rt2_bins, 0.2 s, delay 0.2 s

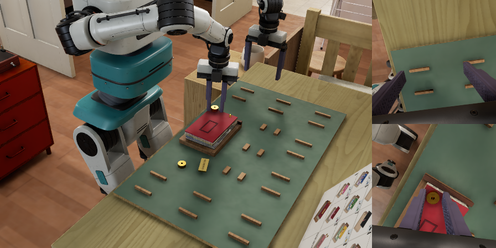R 326 76 74, 0 0 -100, 92 38 0, 33. L 375 343 105, 0 0 -100, 100 -1 0, 117. Base. Camera 863 -970 844, -43 69 -58, 84 54 1

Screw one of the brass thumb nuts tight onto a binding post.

0 128 127 128 128 128 216 191 128 128 128 128 128 128 22 128 128 128
